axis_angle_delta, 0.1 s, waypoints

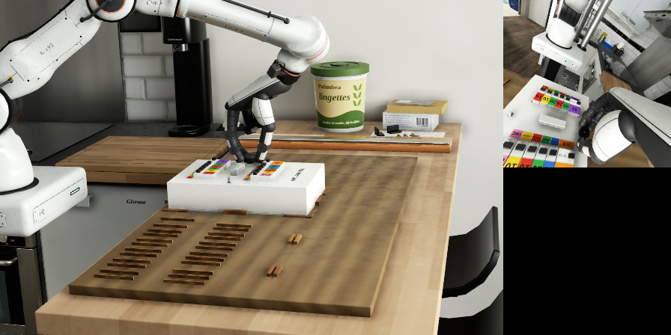R 581 196 100, -1 -3 -100, -95 31 0, 22, tips 20 44 176, 35 86 178, 8 88 178, -14 61 79, -31 60 72. Base. Camera 1034 -1576 544, -24 94 -25, 97 24 -4

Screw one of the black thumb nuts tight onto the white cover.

position: 0.0 0.1 0.1; rotation: 0.47 -0.28 0.84 1.2; gripper: 3.2; thumb: 0.1 -0.7 0.0; index: 0.0 1.0 -0.1; middle: 0.0 0.7 -0.1; ring: 0.0 -0.2 0.3; little: 0.1 -0.2 0.3
base: 0.0 0.0 0.0
